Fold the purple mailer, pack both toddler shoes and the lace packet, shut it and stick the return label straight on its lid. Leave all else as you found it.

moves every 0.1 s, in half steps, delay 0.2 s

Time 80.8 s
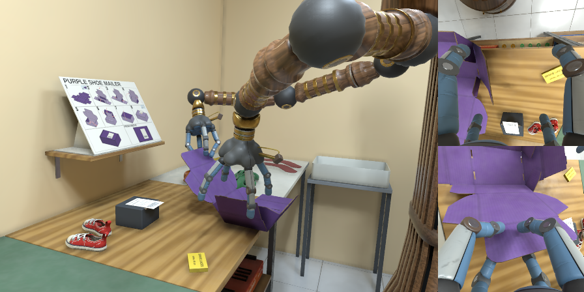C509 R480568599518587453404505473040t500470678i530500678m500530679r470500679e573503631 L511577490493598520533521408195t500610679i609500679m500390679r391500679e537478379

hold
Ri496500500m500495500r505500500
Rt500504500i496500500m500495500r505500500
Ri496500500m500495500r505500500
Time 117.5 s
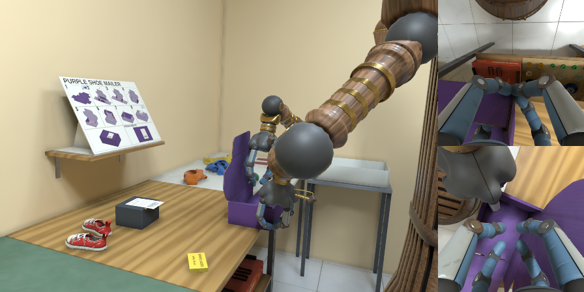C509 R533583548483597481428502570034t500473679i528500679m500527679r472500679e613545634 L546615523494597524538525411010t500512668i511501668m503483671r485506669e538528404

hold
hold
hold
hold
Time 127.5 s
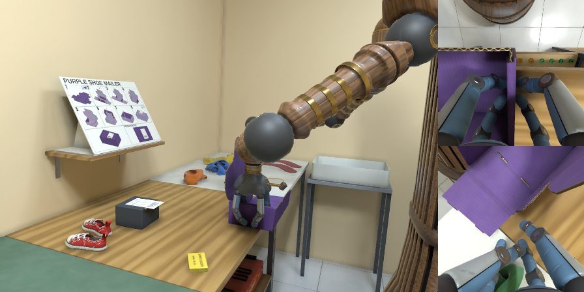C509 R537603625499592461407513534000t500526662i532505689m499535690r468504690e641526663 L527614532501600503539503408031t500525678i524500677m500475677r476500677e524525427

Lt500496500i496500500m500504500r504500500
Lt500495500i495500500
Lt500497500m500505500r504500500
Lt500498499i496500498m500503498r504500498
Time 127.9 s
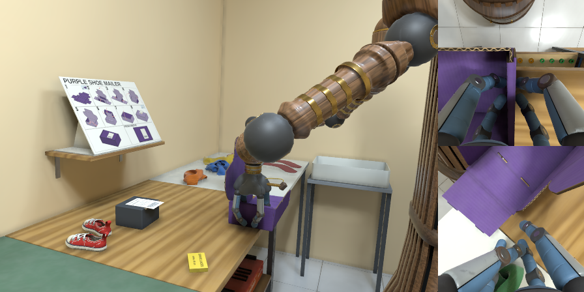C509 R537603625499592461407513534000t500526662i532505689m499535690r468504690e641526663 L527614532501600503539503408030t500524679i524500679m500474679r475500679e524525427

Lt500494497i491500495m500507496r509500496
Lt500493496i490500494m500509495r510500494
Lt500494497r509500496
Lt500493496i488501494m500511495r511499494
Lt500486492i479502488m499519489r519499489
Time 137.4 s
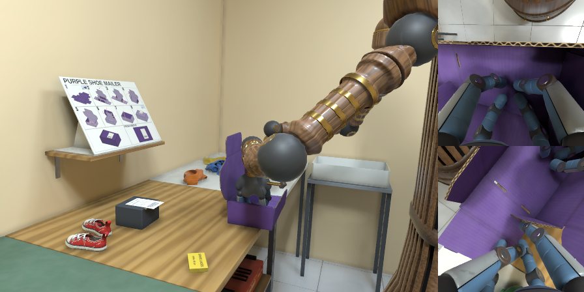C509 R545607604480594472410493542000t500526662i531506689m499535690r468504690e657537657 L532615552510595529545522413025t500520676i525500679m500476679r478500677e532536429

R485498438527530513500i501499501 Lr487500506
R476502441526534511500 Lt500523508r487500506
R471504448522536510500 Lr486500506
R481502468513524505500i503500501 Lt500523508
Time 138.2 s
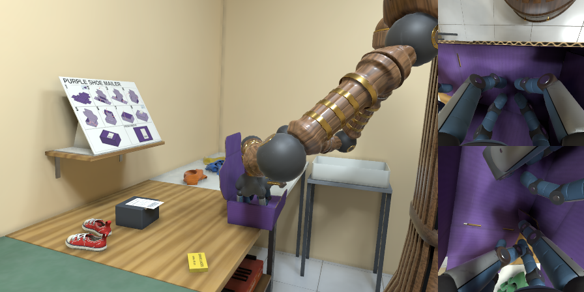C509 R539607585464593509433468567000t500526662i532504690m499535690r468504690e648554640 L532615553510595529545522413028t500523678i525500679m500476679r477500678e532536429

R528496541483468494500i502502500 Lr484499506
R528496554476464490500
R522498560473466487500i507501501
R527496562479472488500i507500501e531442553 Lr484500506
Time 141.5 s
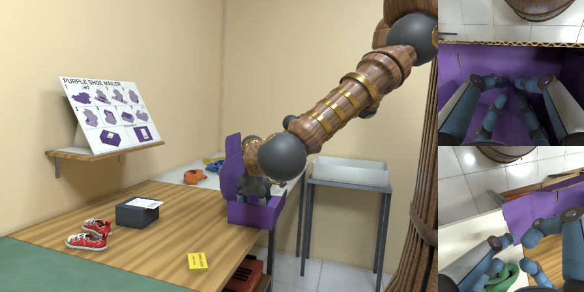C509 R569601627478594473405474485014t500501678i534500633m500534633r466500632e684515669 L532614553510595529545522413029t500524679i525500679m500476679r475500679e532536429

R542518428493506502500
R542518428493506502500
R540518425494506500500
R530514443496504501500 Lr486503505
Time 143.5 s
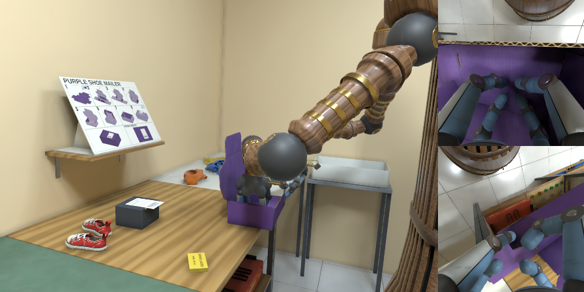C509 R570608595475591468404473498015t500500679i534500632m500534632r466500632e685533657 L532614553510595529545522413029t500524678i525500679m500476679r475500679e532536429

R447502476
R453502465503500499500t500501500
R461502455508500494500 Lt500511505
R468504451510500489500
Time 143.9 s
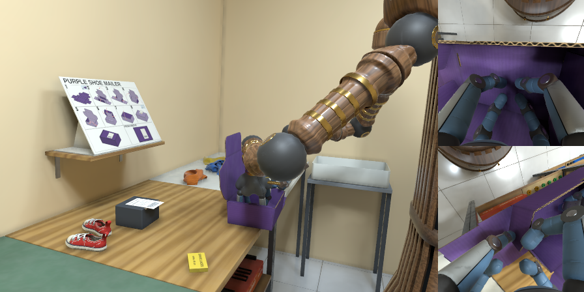C509 R558608592475592469404474499015t500499679i534500632m500534632r466500632e672537657 L532614553510595529545522413029t500524678i525500679m500476679r475500679e532536429

R478504446504498482500 Lr487506505
R487504445499498478500
R498506444496496467500
R505504447497494459500
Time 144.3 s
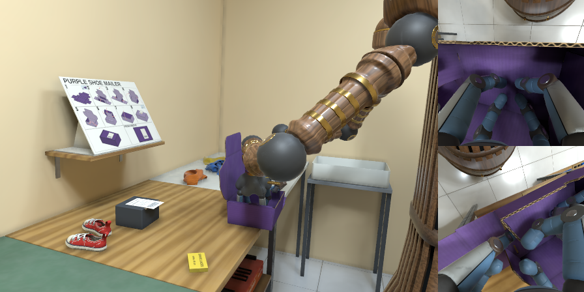C509 R552609582486595472401485497015t500500679i534500632m500534632r466500632e654541654 L532614553510595529545522413029t500524678i525500679m500476679r475499679e532536429

R503500465499494472500 Lt500511505
hold
Rt500499500
R503498503499502504500 L502518494
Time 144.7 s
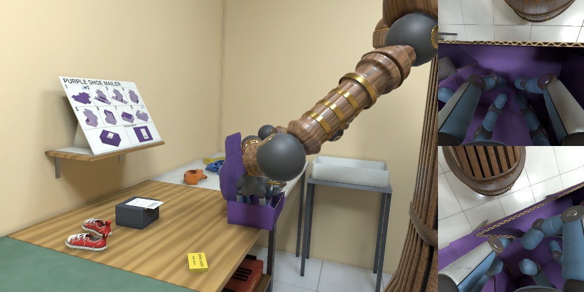C509 R553610573509595470400507494014t500501679i534500632m500534632r466500632e635542650 L532614553510595529545522413029t500524678i525500679m500476679r475499679e532536429

R499498523501504522500e550498515 Lt500511505
R495498545503506539500e594498522 Lr487507505
R503494554504506537500e601496520
R511492554505504527500 Lt500511505
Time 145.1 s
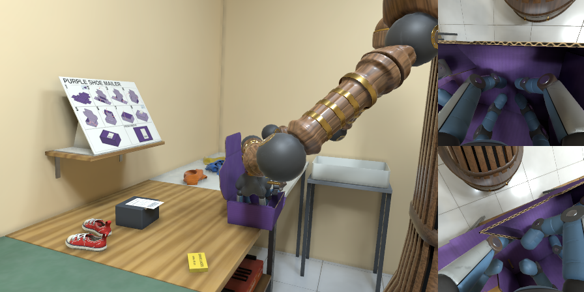C509 R552610576497596471400496496015t500500678i534500632m500534632r466500632e640542651 L532614552510595529545522413029t500524678i525500679m500476679r475499679e532536429

R519494557502502518500
R524494559496502511500
R530492561495500509500 Lr487508504
R534494560497502508500
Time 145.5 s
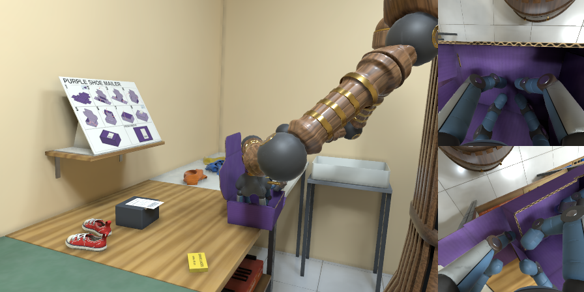C509 R554609589478594473403477498015t500500679i534500632m500534632r466500632e660540655 L532614552510595529545522413028t500524678i525500679m500476679r475499679e532536429

R546496558509506505500
R555496555525510502500
R565500550536514500500 Lt500511504r488508504
R572506544539516498500
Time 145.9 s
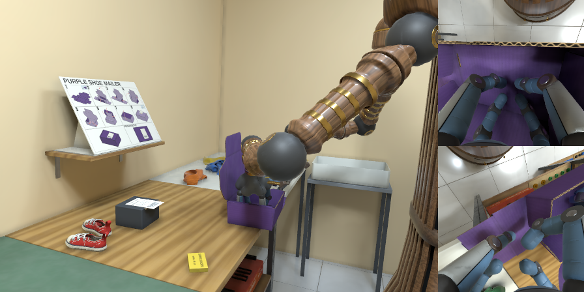C509 R563607603472593477404472500015t500500679i534500632m500534632r466500632e677534658 L532614552510595529545522413028t500523678i525500679m500476679r474500679e532536429

R577514528527524501500e563494483 Lr489508505
R576522513511532504500e567482489
R549516504503522503500e538480500 Lt500511505r489508505
hold
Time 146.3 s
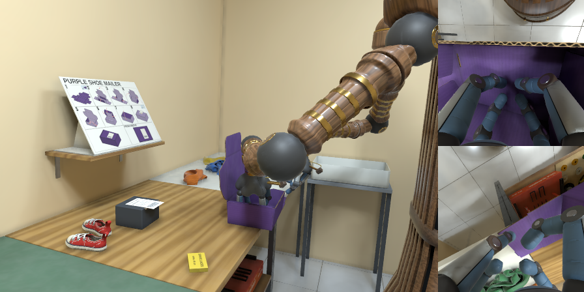C509 R579610613470595502405470510015t500500679i534500632m500534632r466500632e692531656 L532614552510595529545522413029t500524678i525500679m500476679r474500679e532536429

hold
hold
Lr489508505
hold
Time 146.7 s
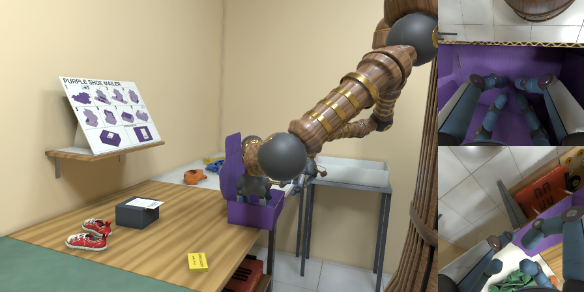C509 R583611613469595505406469515015t500500679i534500632m500534632r466500632e697529656 L532614552510595529545522413029t500524678i525500679m500476679r475500679e532536429

R501514498500504500500e489496507
R503540499500510500500e480496510
R499556502500516500500e485514495 Lr490508505
R492554504500518500500e484526486
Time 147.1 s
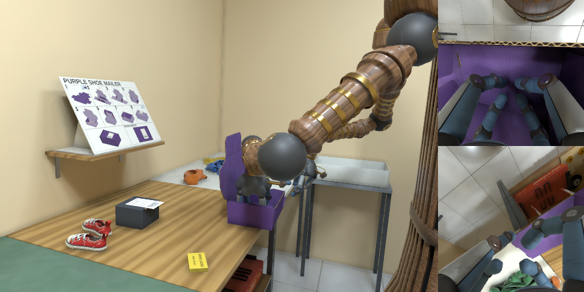C509 R584616613470595506407469519015t500500679i534500632m500534632r466500632e695528657 L532614553510595529545522413029t500524678i525500679m500476679r475500679e532536429

R481538506500516500500e468516502 Lt500510504r490507505
R466518512502512501500e454508512
R466496512502508501500e463504509 Lt500509504
R480480508500504500500 Lr489507504
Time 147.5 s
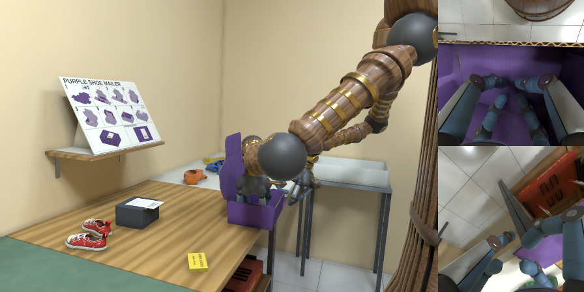C509 R579625616471595510410469530015t500500679i534500632m500534632r466500632e688532657 L532614552510595529545522413029t500524678i525500679m500476679r475500679e532536429

R492470504
R500466500
R496462501
R484462503t500501500
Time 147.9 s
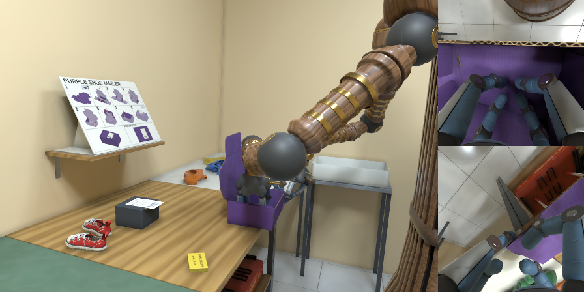C509 R576619617471595510410469532015t500499679i534500632m500534632r466500632e686530659 L532614552510595529545522413029t500524678i525500679m500476679r475500679e532536429

R477456499500494500500
R477440492500486500500
R480432485500476500500t500503498e478476522 Lt500509504
R482438479500470500500t500503498e476476519
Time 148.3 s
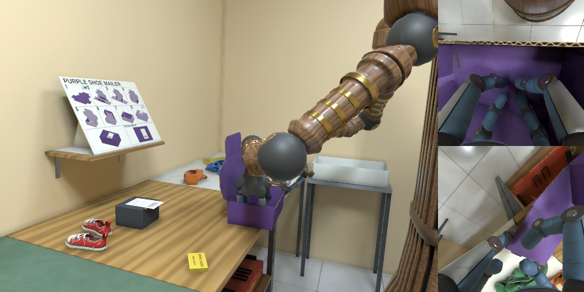C509 R573611617470595509409469529017t500498680i534500632m500534632r466500632e684528661 L532614552510595529545522413029t500524678i525500679m500476679r475500679e532536429

R483446475500468500500t500504498
R483448475500466500500t500504498
R482454473500468500500 Lr490507504
R483462469499474502500t500504498
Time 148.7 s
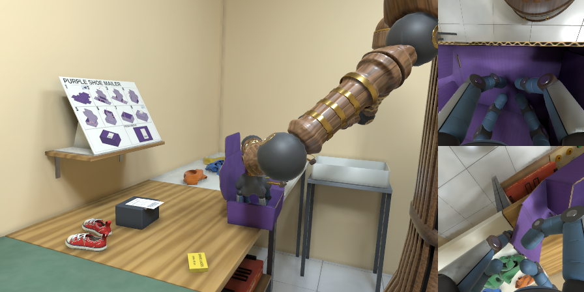C509 R569597613469595502405469507016t500498680i534500632m500534632r466500632e679522666 L532614552510595529545522413029t500524678i525500679m500476679r475500679e532536429

R486468468501476504500
R485468470500476506500
R480466459498474506500
R471462443497470508500
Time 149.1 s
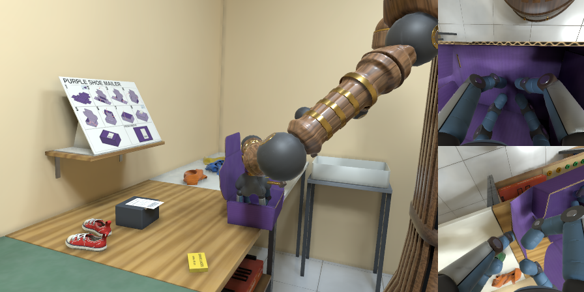C509 R565588606467594495407467485014t500501679i534500632m500534632r466500632e671513671 L532614552510595529545522413029t500524678i525500679m500476679r475500679e532536429

R463466428497468509500t500501499
R459474416497468508500t500499500
R459486416495476509500t500498501e425512491
R463502424495488509500t500498501
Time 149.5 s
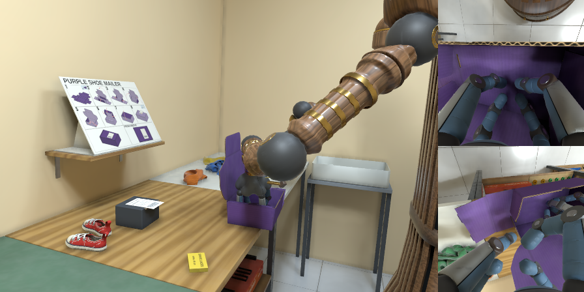C509 R559582593464592487414462467012t500503677i534500632m500534632r466500632e662512673 L532614552510595529545522413029t500524678i525500679m500476679r475500679e532536429

R468522432495498509500
R476544435495500509500
R485542451497500508500
R495520477
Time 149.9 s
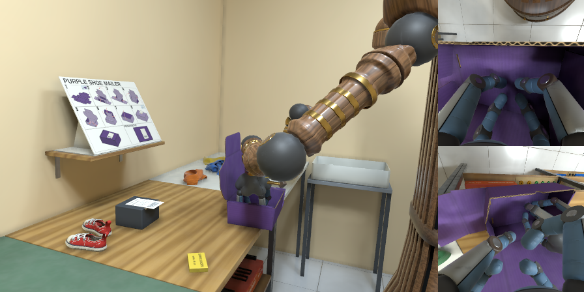C509 R550586574460589480420455461014t500500678i534500632m500534632r466500632e646522667 L532614552510595529545522413029t500524678i525500679m500476679r475500679e532536429

R506490508
R515460541501500496500
R520458558503500492500
R522478560 Lr491507504
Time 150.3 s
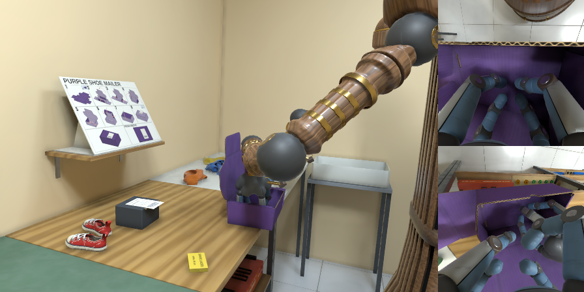C509 R550586574458589480420454461014t500500678i534500632m500534632r466500632e646524666 L532614552510595529545522413029t500524678i525500679m500476679r475500679e532536429

R520492558502500494500
R520496558504500495500
R522504565504500495500
R527518577503500492500e549454519
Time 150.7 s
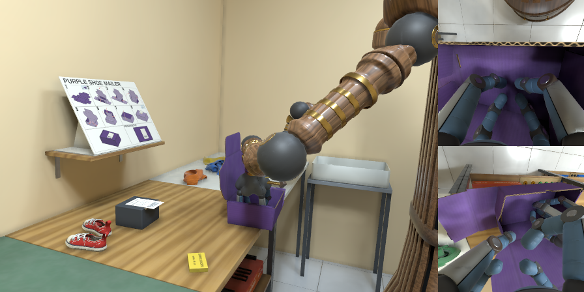C509 R555581589463591482418458460014t500500678i534500632m500534632r466500632e657511673 L532614552510595529545522413029t500524678i525500679m500476679r475500679e532536429

R525526582503500491500e543454517
R516528582504500493500e532458513
R512508576505500491500e516454514
R514478570507500486500
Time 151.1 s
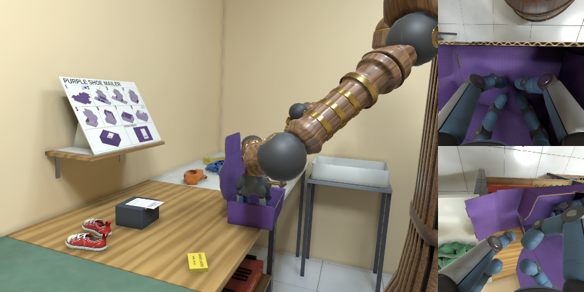C509 R560586605467593484416463460014t500500678i534500632m500534632r466500632e665504676 L532614552510595529545522413029t500524678i525500679m500476679r475500679e532536429

R517456563508500484500
R518446559508500482500
R513454542507500486500
R505478516
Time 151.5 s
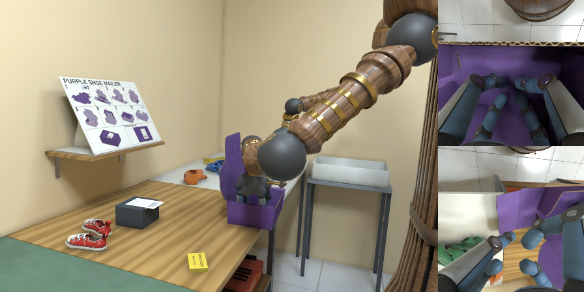C509 R564579623478597489413476458014t500500678i534500632m500534632r466500632e667487680 L532614552510595529545522413029t500524678i525500679m500476679r475500679e532536429

hold
hold
hold
R501498498
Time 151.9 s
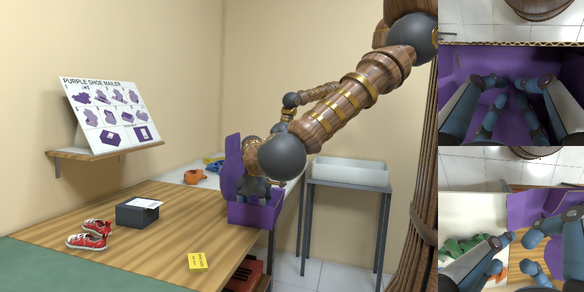C509 R565576625481598490412479457014t500500678i534500632m500534632r466500632e667483681 L532614552510595529545522413029t500524678i525500679m500476679r475500679e532536429

Rt500499501i500500501m500500501 Lt500510504
Rt500483507i504500513m500504513r496500513
Rt500454513i524500537m500524537r476500537
Rt500416507i555500545m500555545r445500545
Rt500416497i569500532m500569532r431500532
Rt500436488
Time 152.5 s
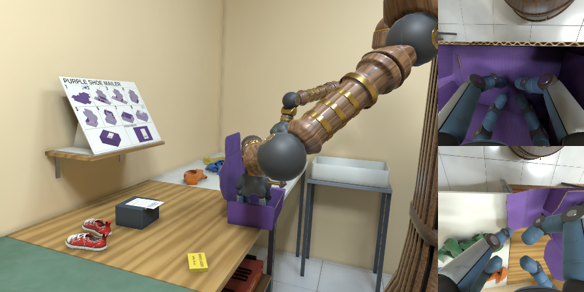C509 R565576625481598490412479457037t500483686i539500647m500539647r461500647e667483681 L532614552510595529545522413029t500524678i525500679m500476679r475500679e532536429

hold
Rt500486494i508500498m500509498r492500498
Rt500494498m500503499r497500499 Lr492507503
Rt500497499
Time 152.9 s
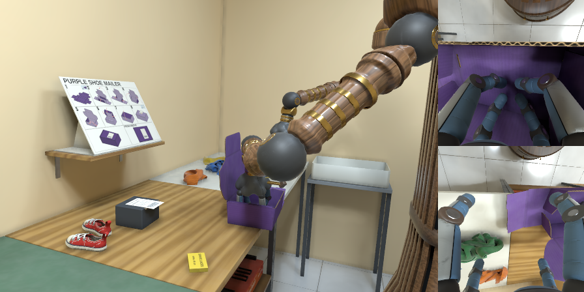C509 R565576625481598490412479457194t500393680i607500680m500607680r392500679e667483681 L532614552510595529545522413029t500524678i525500679m500476679r475500679e532536429

Rm500501500
R498502493501500498500t500509500i496500500m500496500r504500500 Lr492507504
R488512479504500493500t500514500i491500500m500491500r510500500 Lt500510505
R480520466506500487500i488500500m500488500r512500500
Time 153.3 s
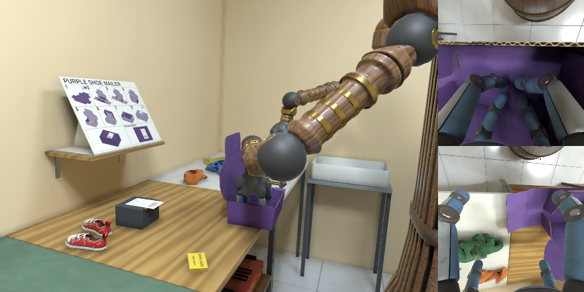C509 R565576625481598491412479457196t500389679i609500679m500610679r390500679e666483681 L532614552510595529545522413029t500524678i525500679m500476679r475500679e532536429

R476524460507500486500t500508500i488500500m500489500r512500500
R475526462507500486500t500505500i488500500m500489500r512500500e406510491
R477524463506498487500t500505500i488500500m500489500r512500500e408510485
R479524463508498488500t500505500i488500500m500489500r512500500e415514484
